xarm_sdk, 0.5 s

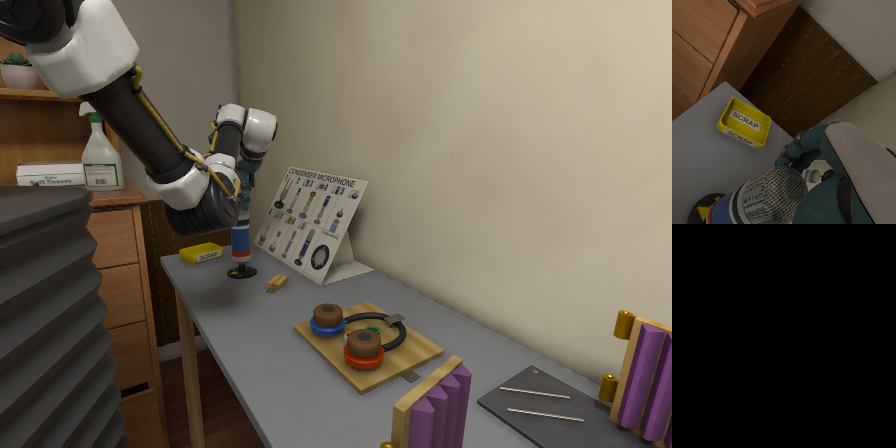R 555 -266 202, 0 0 -100, 82 57 0, 52, tips 15 13 124, 24 80 126, 6 80 126, -10 40 66, -21 39 60. Base. Camera -410 -451 402, 96 -7 -26, -7 -100 2
arm.set_servo_cartesian([555.0, -265.8, 201.8, -179.8, 0.0, 124.7])
arm.set_gripper_position(459)
arm.move_thumb(14.7, 13.3, 124.3)
arm.move_index(24.0, 80.3, 125.6)
arm.move_middle(5.8, 80.1, 125.6)
arm.move_ring(-9.7, 40.1, 66.4)
arm.move_little(-21.0, 38.9, 59.7)
base.move(0.0, 0.0, 0.0)

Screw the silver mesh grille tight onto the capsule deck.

arm.set_servo_cartesian([555.1, -264.8, 201.5, -179.7, -0.1, 97.6])
arm.set_gripper_position(256)
arm.move_thumb(16.2, 30.4, 122.4)
arm.move_index(23.2, 69.4, 124.7)
arm.move_middle(5.8, 69.2, 123.8)
arm.move_ring(-9.7, 40.1, 64.4)
arm.move_little(-21.0, 38.9, 58.7)
base.move(0.0, 0.1, 0.0)
